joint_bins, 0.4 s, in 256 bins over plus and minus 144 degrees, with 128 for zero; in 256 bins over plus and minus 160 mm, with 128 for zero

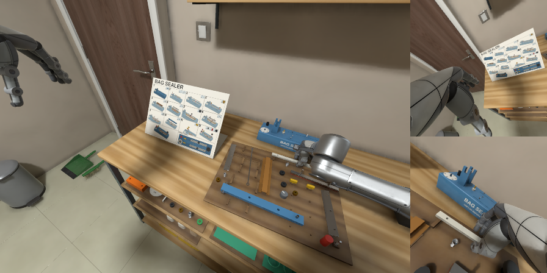R joints 32 67 -49 115 28 -70 82, 638 -381 25, 7 3 -100, 93 -36 6, 25, tips 15 30 134, 25 72 135, 7 71 135, -10 43 71. L joints 54 112 -19 131 102 -76 48, 472 399 414, 0 0 -100, -100 0 0, 104, tips 9 10 133, 25 -112 135, 6 -113 135, -11 -113 131. Torso joints 661. Base. Camera 138 5 569, 76 5 -65, 6 -100 0

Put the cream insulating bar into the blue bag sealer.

128 128 128 128 128 128 128 52 128 131 129 128 126 128 128 126 128 128 128 128 128 128 128 128 128 128 128 255 128 128 128 128 128 128 128 128 128 128 128 128 128 128 128 128
